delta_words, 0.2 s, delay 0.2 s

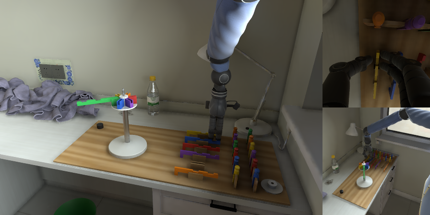R 228 519 856, 0 100 0, -26 0 -97, 17, tips 0 -20 176, 15 19 178, -15 19 178. Base. Camera 558, -1 41 91, 100 1 0

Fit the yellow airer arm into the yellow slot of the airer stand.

R up 1 tipaway 0 close 10t500504500i500493499m500496500 B500500500
